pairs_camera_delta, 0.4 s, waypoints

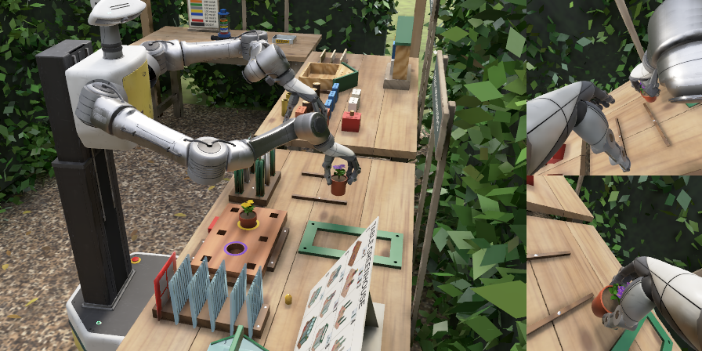R 246 10 1648, 2 88 48, 97 -14 22, 49, tips 13 16 134, 26 81 136, 6 81 135, -11 75 131. L 134 -176 1693, 1 88 48, -99 -7 14, 104, tips 9 10 133, 25 -112 135, 7 -113 135, -11 -113 131. Base. Camera 926, -1 -88 -48

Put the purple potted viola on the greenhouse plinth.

R: position x=-23 y=-8 z=+6 rotation rx=-0.1 ry=-1.6 rz=-0.2 grip=-15 thumb thumb_x=+0 thumb_y=+13 thumb_z=-2 index index_x=-1 index_y=-8 index_z=-1 middle middle_x=+0 middle_y=-4 middle_z=-1 | L: position x=+1 y=+1 z=+0 rotation rx=+0.0 ry=+0.0 rz=-0.1 | base forward=+0 left=+0 turn_left=+0.0
